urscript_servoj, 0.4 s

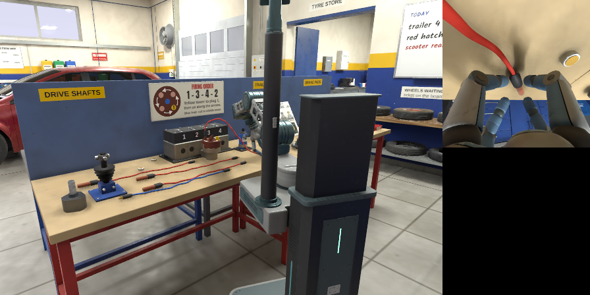R joints 1 -5 55 65 63 64 42, 631 -147 45, -25 -41 -88, -2 -90 43, 46, tips 0 -32 157, 32 0 158, 0 32 158, -32 0 157. Torso joints 516. Base. Camera -838 534 500, 93 -25 -26, -26 -96 -1
servoj([0.0205, -0.0838, 0.9668, 1.1307, 1.0909, 1.1125, 0.7330])
rq_move(182)
set_thumb([0.000, -0.032, 0.157])
set_index([0.032, 0.000, 0.158])
set_middle([0.000, 0.032, 0.158])
set_ring([-0.032, 0.000, 0.157])
set_torso([0.516])
set_base([0.000, 0.000, 0.0000])

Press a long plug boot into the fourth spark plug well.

servoj([0.0169, -0.0754, 0.9861, 1.1552, 1.0206, 1.0873, 0.8105])
rq_move(199)
set_thumb([0.000, -0.028, 0.157])
set_index([0.027, 0.000, 0.158])
set_middle([0.000, 0.026, 0.158])
set_ring([-0.028, 0.000, 0.157])
set_base([0.000, 0.000, -0.0001])
